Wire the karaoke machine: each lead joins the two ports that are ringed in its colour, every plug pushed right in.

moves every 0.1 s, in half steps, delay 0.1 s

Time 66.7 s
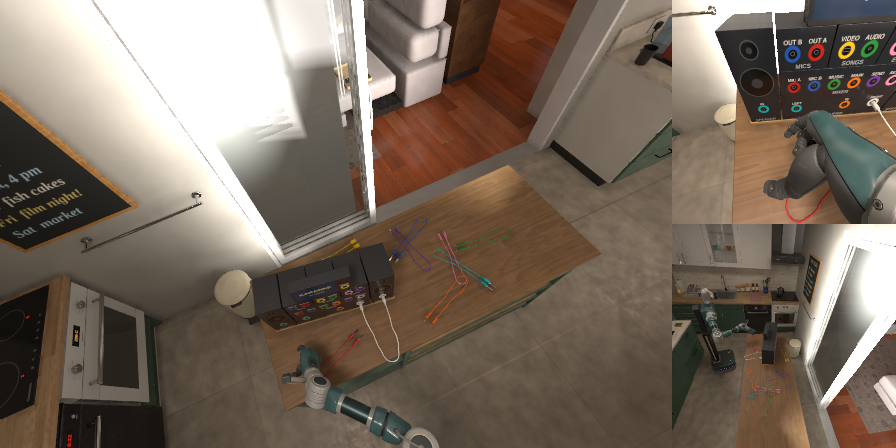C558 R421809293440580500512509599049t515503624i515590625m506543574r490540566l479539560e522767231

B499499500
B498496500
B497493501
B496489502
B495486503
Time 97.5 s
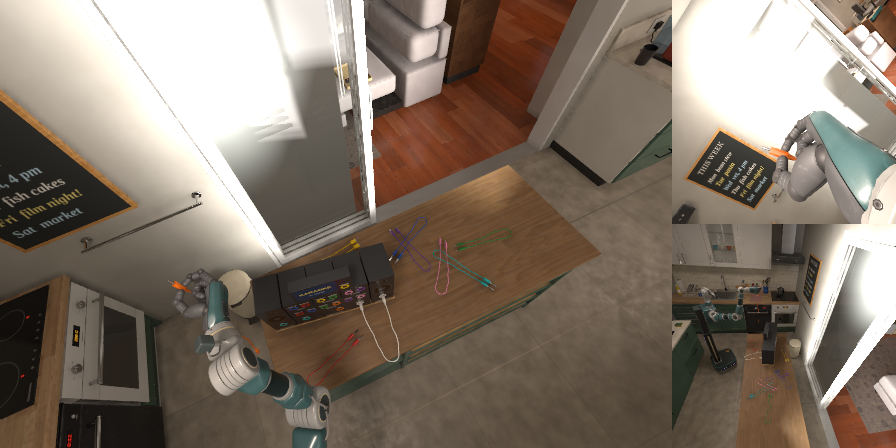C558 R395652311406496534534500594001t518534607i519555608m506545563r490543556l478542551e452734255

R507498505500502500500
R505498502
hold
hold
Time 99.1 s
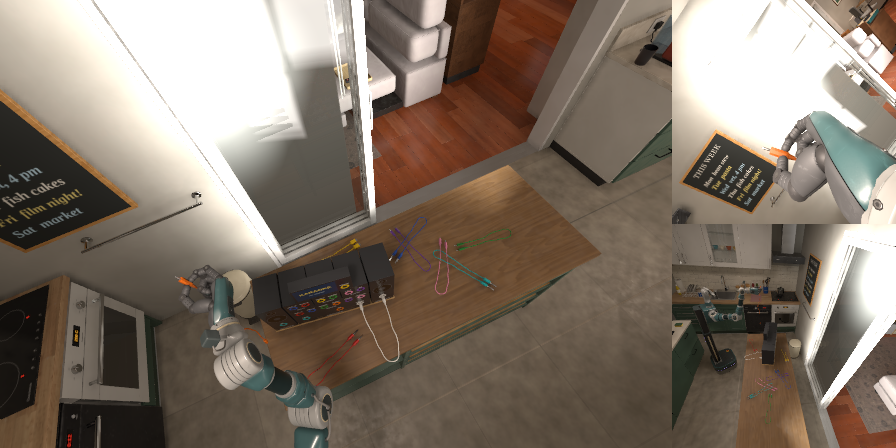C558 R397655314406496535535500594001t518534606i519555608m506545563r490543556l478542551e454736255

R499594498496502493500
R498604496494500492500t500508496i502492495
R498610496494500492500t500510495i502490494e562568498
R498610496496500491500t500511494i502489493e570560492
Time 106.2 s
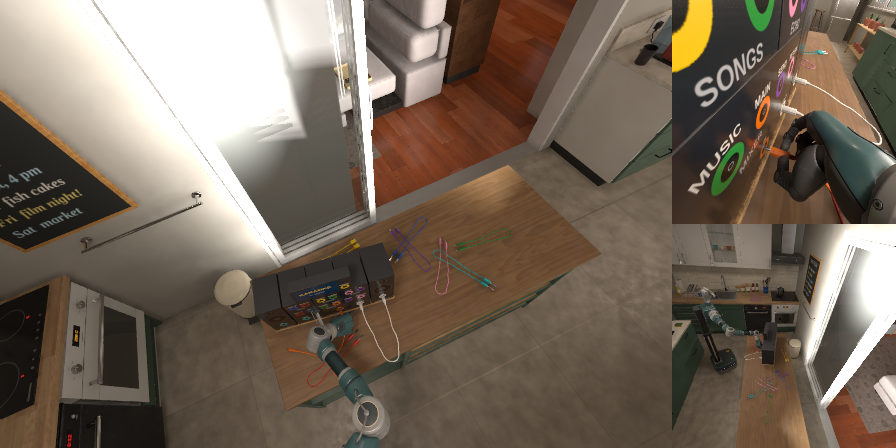C558 R462835341488588545597500525000t517535606i520555608m506545563r490543556l478542551e490768248

Rt504518489i503482486r500500501
R499496498503500501500t505523485i505478482
R499496498505500502500
R499494498505500502500t504524485i506477482r500501499
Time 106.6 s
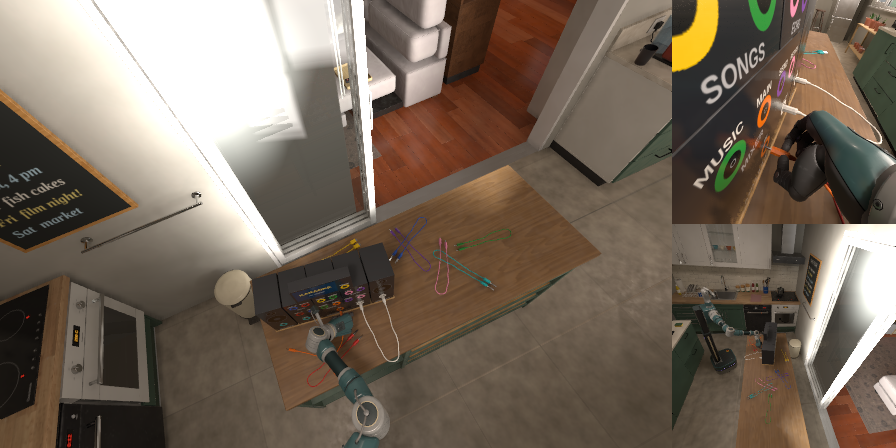C558 R461834341488588545597501525000t517535606i519555608m506545563r490543556l478542551e490768248

R497494499505500502500
R497494499505500502500
R496494502505500502500
R496494504i506476480
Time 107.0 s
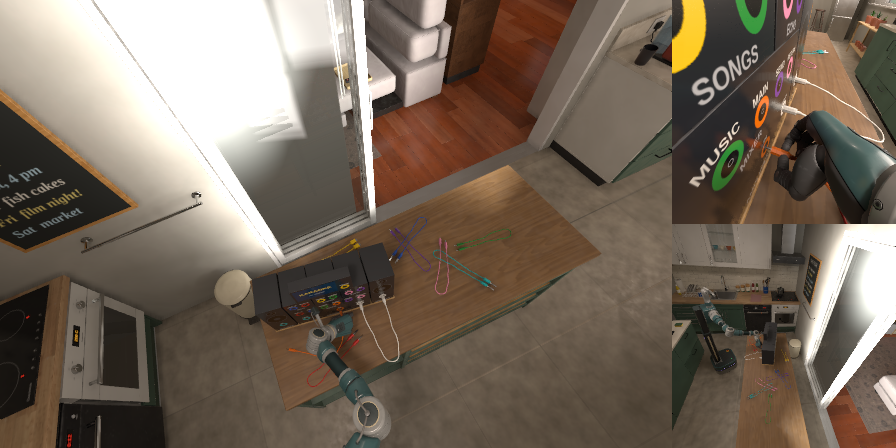C558 R461834341487587548597501525000t517536606i518556609m506545563r490543556l478542551e491768248

R495494507502502499500
R496494509
R496494509503502501500
R495494512503502501500
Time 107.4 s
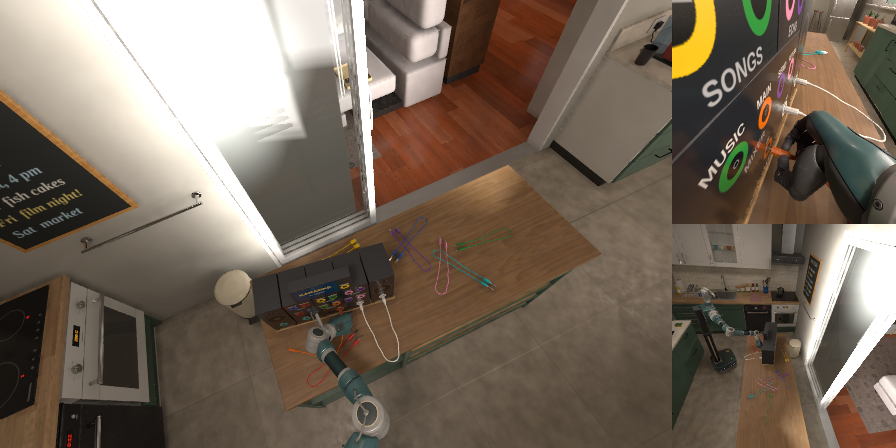C558 R461834342488586549597500523000t517536606i518556609m506545563r490543556l478542551e490769248

R495496512501504502500
R494496514
R494496514
R493496513502500499500t506524483
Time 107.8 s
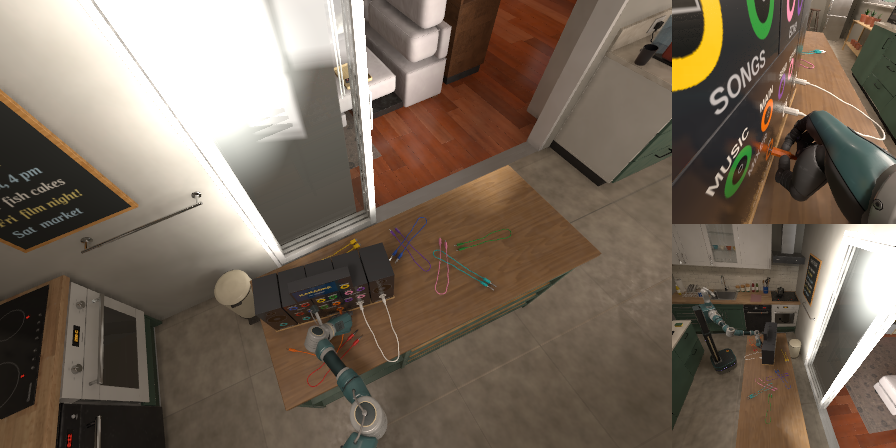C558 R461834343488586550598501521000t515536606i518556609m506545563r490543556l478542551e488770249

R495498507
hold
hold
R496498502t503514492i503485491
R497498499t500501499i500498499
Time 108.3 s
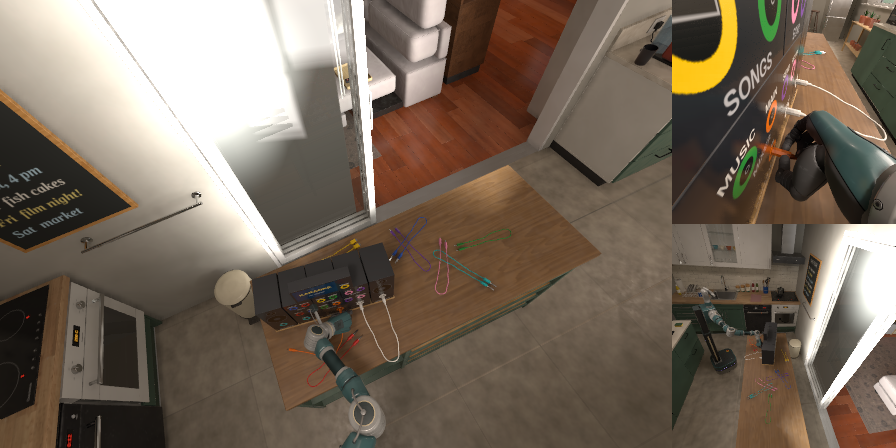C558 R460834344489586550598500521000t515536606i518556609m506545563r490543556l478542551e487771249

R497498499t500499500i500501500
R497498499t500498500i500501500
R498494496t500497500i500502500
R500488491t500497500
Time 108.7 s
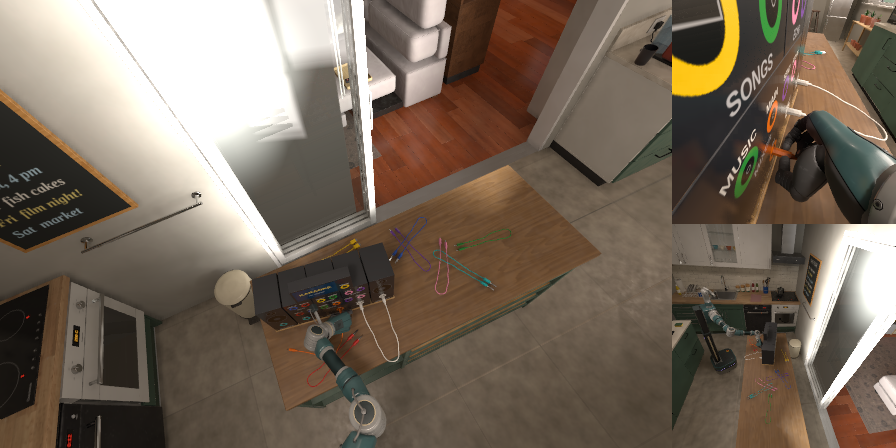C558 R460833344489586550598500521001t515535606i518558610m506545563r490543556l478542551e488770249

R504476480t501493500i499509498m500499504r500499502l500499501
R508466467t502493502i499510498m500500506r500498506l501498505
R513460451t501496501i499506499m500500506r500499504l500499504
R515460441t501499500m500500506r500497504l500499503
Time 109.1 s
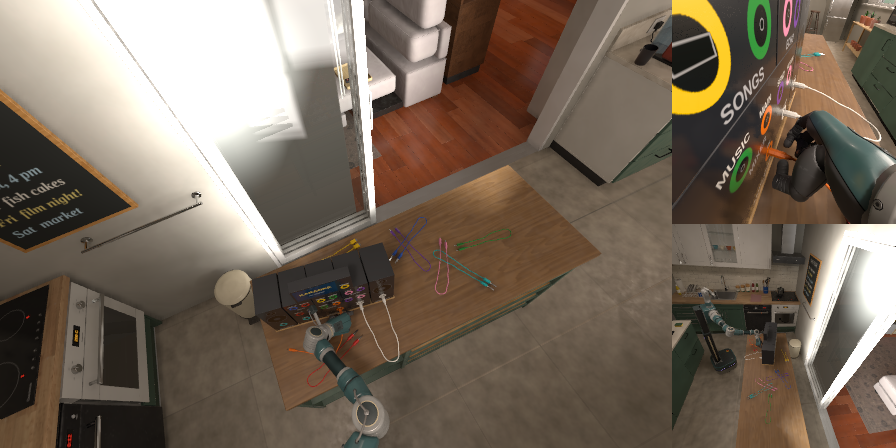C558 R460830341489586550598500522012t516528606i517566608m506544566r490542558l478540553e491767248

R514468448i500499500m500499505r500498504l500500502
R511480463
R504490482m500500502l501500502
Rr500500502
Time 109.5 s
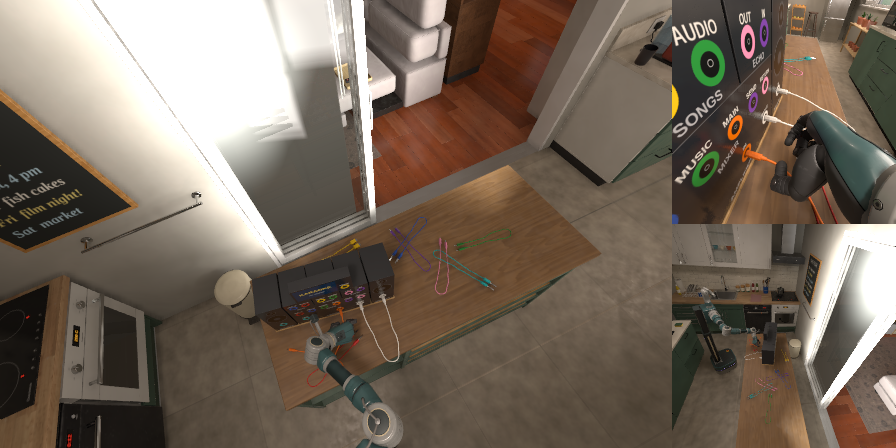C558 R463823331489586550598500521013t517527606i517567608m506543573r490540564l478540556e499759244

Rl500500502
Rr500501501
R500496496
R496490493500498500500
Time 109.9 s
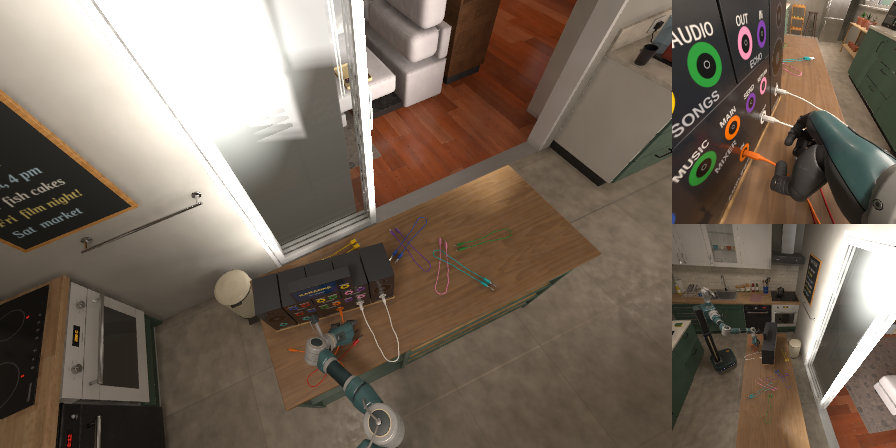C558 R464823331489586550598500521013t517527606i517567608m506544574r490540566l478540559e499758244

R489480492500492500500l501499501
R480464488501484502500
R471452483503478501500
R465444480503472501500
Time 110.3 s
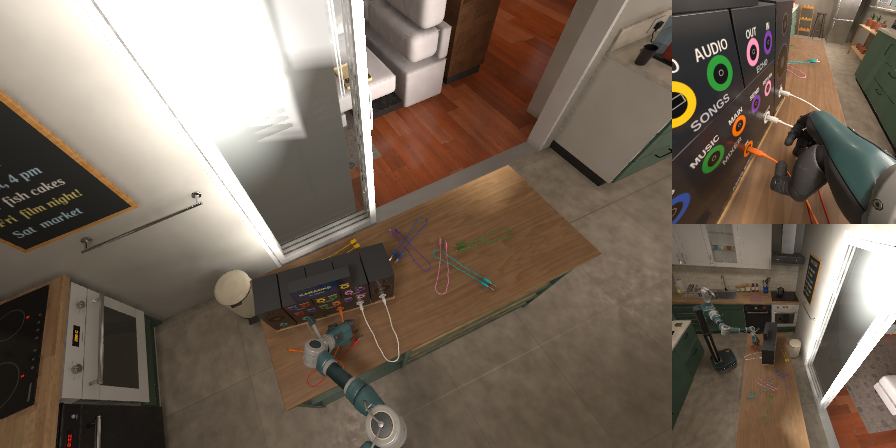C558 R461818329485586549596501529013t517527606i517567608m506544574r490540566l479539560e501756243

R461444480501466502500
R461452480501464502500
R459464480500464500500
R459478480500464500500
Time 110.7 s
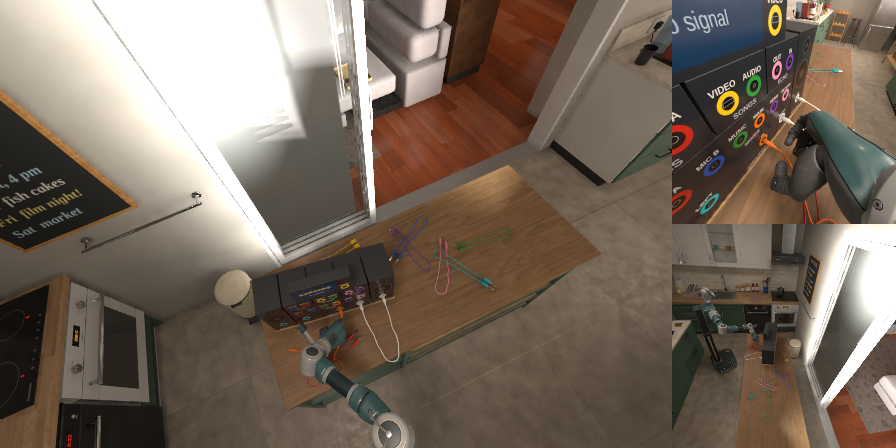C558 R452808325473585545587501550013t517527606i517567608m506544574r490540566l479539560e505750239

R460488482501464502500
R460500482501464502500
R460506482501464502500
R459512480501464502500
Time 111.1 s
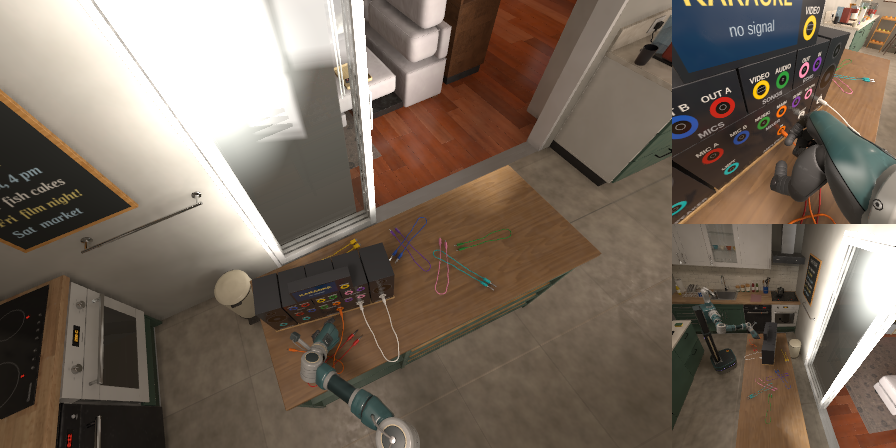C558 R443807322462585537571501570013t517527606i517567608m506544574r490540566l479539560e508746237

R461512481501466502500
R460514482501466502500
R460516482503464501500
R459524480503464501500
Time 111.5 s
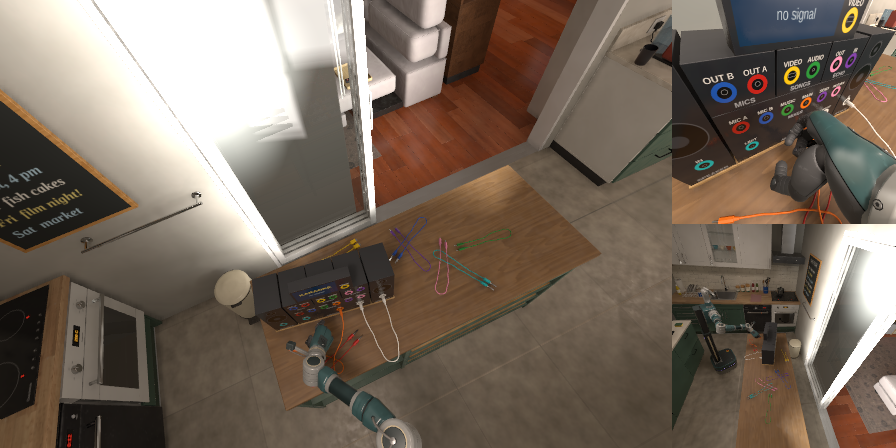C558 R434810318453584527552501586013t517527606i517567608m506544574r490540566l479539560e508745236

R459530480501464502500
R458542483501464502500
R459552485501466502500
R458568483501466502500
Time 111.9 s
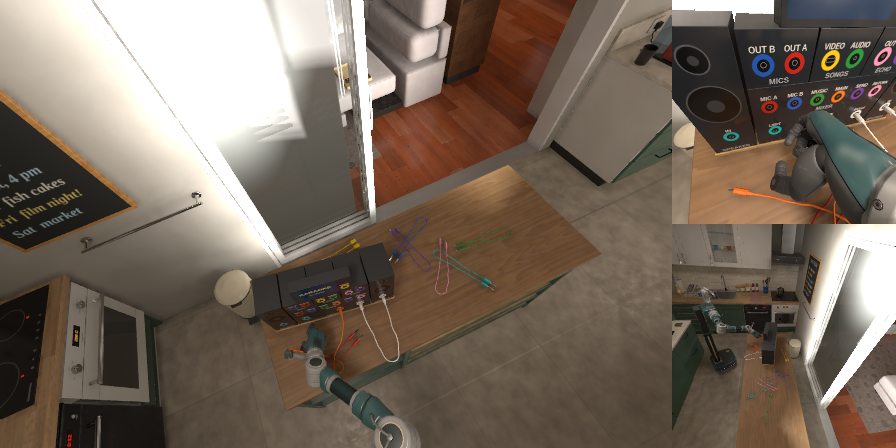C558 R426817314447583515528501596013t517527606i517567608m506544574r490540566l479539560e507746237

R458576483501466502500
R462576483501468502500
R468568485500472500500
R476552488502480499500
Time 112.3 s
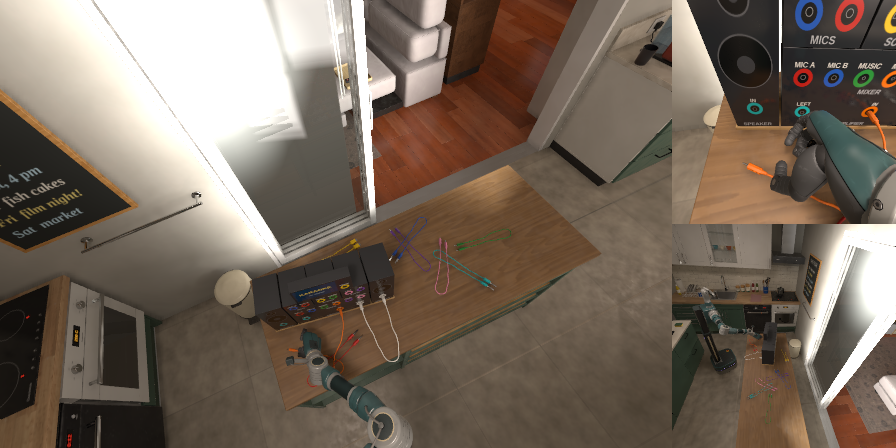C558 R417832311444583502505501600013t517527606i517567608m506544574r490540566l479539560e503753241

R486534489502488499500
R495514494
R498502496501498502500
hold
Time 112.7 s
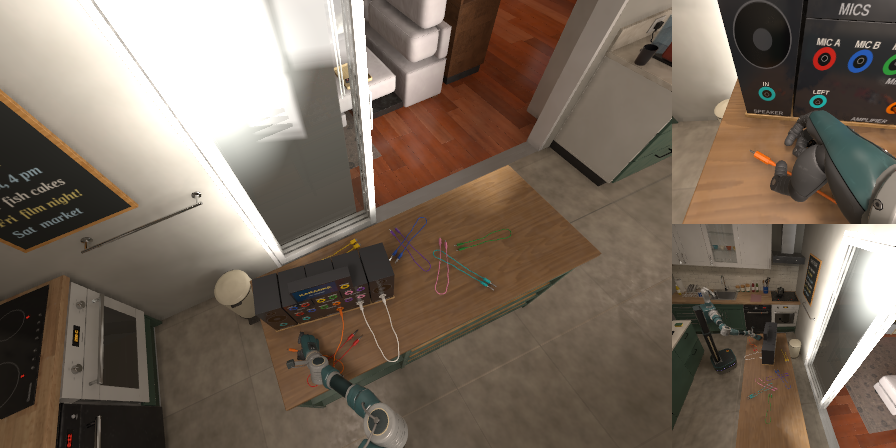C558 R414839310444583498497500600013t517527606i517567608m506544574r490540566l479539560e501758243

R501498497500500500500
hold
hold
R488506495
